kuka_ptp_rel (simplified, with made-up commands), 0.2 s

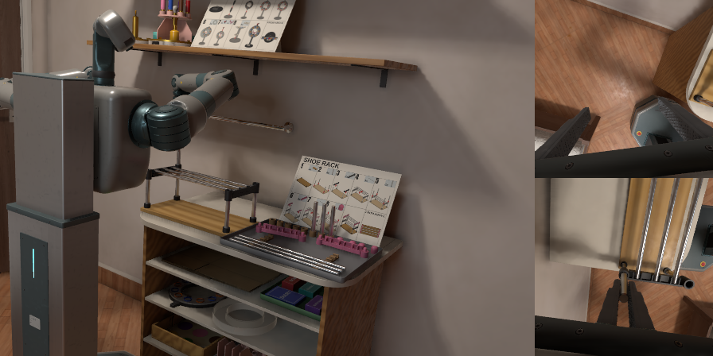R joints 107 -11 -101 61 -69 86 -17, 618 179 258, 0 0 -100, -100 5 0, 15. L joints 93 84 -75 122 -80 104 -117, 419 482 259, 0 0 -100, 39 -92 0, 128. Torso joints 664. Base. Camera -956 -1132 602, 85 47 -22, 50 -86 8

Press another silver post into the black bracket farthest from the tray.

R: PTP_REL {A1 0.48, A2 0.25, A3 0.30, A4 0.40, A5 0.19, A6 0.29, A7 0.20}
R: GRIP(0.0)
L: PTP_REL {A1 0.06, A2 0.12, A3 0.06, A4 0.28, A5 0.07, A6 0.02, A7 0.16}
